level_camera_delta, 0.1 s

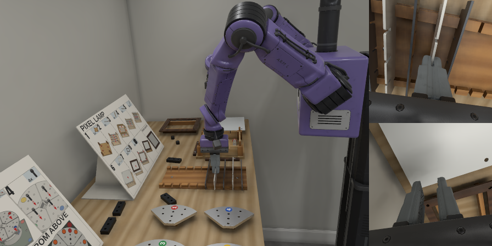R 128 401 1441, 0 100 0, -33 0 -94, 23. L 71 489 885, 0 100 0, -98 0 17, 2. Base. Camera 531, -3 33 94, 100 8 0

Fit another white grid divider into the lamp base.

R500500500 L500490500500500500498 B500500500
